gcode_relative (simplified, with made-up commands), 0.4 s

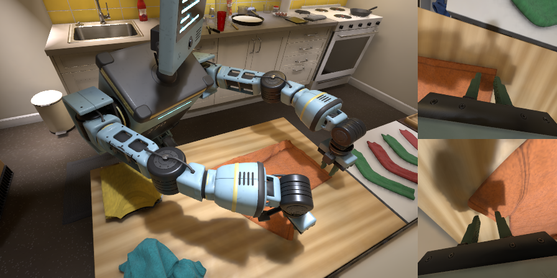R 713 -7 46, 12 32 -94, -94 35 0, 34. L 726 284 39, 6 17 -98, 94 -35 0, 28. Base. Camera 707 -412 648, -47 56 -68, 74 67 4

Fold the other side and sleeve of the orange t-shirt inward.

T1 G91 G1 X0.0 Y0.1 Z-3.2
T2 G91 G1 X0.4 Y-0.1 Z-3.2
